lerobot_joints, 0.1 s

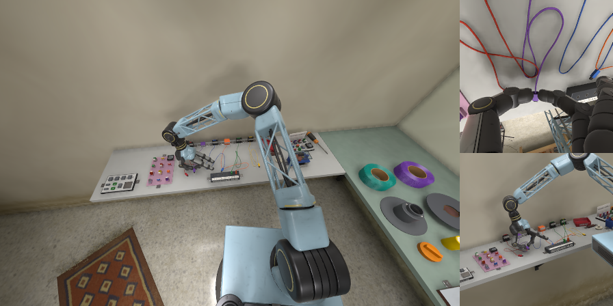R joints -11 63 56 92 127 -74 -10, 534 457 39, -12 -25 -96, 7 -97 24, 7, tips 0 -18 158, 30 115 164, 0 12 160, -30 120 162. Torso joints 524. Camera 17 208 831, 64 4 -77, 6 -100 0
{"j1.pos": -11.2, "j2.pos": 63.3, "j3.pos": 55.5, "j4.pos": 91.7, "j5.pos": 126.8, "j6.pos": -73.6, "j7.pos": -10.1, "grip.pos": 4, "thumb_x.pos": 0.0, "thumb_y.pos": -17.6, "thumb_z.pos": 157.7, "index_x.pos": 30.3, "index_y.pos": 115.4, "index_z.pos": 164.5, "middle_x.pos": 0.0, "middle_y.pos": 12.3, "middle_z.pos": 160.0, "ring_x.pos": -30.3, "ring_y.pos": 119.6, "ring_z.pos": 161.6, "t1.pos": 524.1}

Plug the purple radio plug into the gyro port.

{"j1.pos": -14.4, "j2.pos": 59.4, "j3.pos": 53.2, "j4.pos": 92.5, "j5.pos": 126.0, "j6.pos": -75.5, "j7.pos": -1.6, "grip.pos": 0, "thumb_x.pos": 0.0, "thumb_y.pos": -14.5, "thumb_z.pos": 156.9, "index_x.pos": 30.3, "index_y.pos": 114.6, "index_z.pos": 165.2, "middle_x.pos": 0.0, "middle_y.pos": 7.7, "middle_z.pos": 157.1, "ring_x.pos": -30.3, "ring_y.pos": 119.1, "ring_z.pos": 162.2, "t1.pos": 524.2}
